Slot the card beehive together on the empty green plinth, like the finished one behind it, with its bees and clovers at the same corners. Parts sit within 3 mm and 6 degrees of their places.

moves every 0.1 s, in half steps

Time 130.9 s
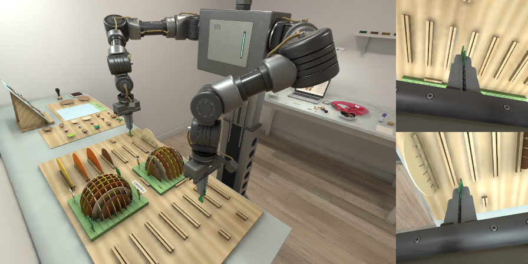C529 R427618469500600500430500428002e411516516 L510616367500600500430500429002e560514367

R619502459 L411494574
R619502459 L411496574
R617502460e546516413 L411502571
R616502461e553510410 L412510570
R614508460e559518413 L415522570
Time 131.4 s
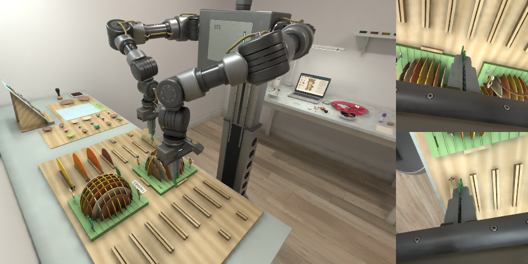C529 R455619459500600500430500428002e421520496 L488615384500600500430500429002e539517378

R606516462e561528421 L421536565
R582534472e553540442 L436552554
R552552483e540548464 L455566537
R522554494e522542486 L478558517
R507542496 L491542505
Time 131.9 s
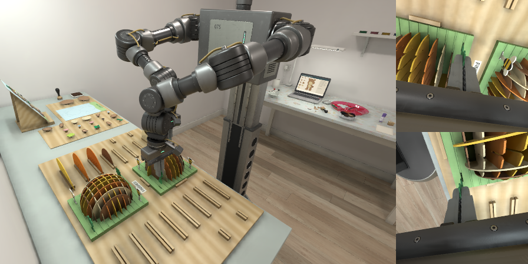C529 R475628452500600500430500428002e433529483 L472628397500600500430500429002e525527392

R501524499 L500520500
hold
R500500500
L500500500
hold
